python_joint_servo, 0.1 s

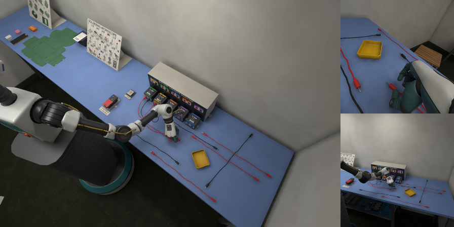R joints 11 45 57 6 -99 154, 246 -713 40, 6 -40 -91, -98 -20 2, 12, tips 17 27 106, 17 66 108, 6 43 74, -10 40 66, -21 39 59. Torso joints 442. Base. Camera -202 -832 1207, 46 17 -87, 31 -95 -3
arm.servo_j([0.195, 0.783, 1.000, 0.106, -1.735, 2.694])
arm.gripper.move(0.012)
arm.move_thumb(0.017, 0.027, 0.106)
arm.move_index(0.017, 0.066, 0.108)
arm.move_middle(0.006, 0.043, 0.074)
arm.move_ring(-0.010, 0.040, 0.066)
arm.move_little(-0.021, 0.039, 0.059)
torso.move(0.442)
base.move(0.000, 0.000, 0.000)

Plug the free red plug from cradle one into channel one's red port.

arm.servo_j([0.201, 0.768, 0.964, 0.098, -1.695, 2.703])
arm.gripper.move(0.013)
arm.move_thumb(0.016, 0.027, 0.106)
arm.move_middle(0.007, 0.044, 0.074)
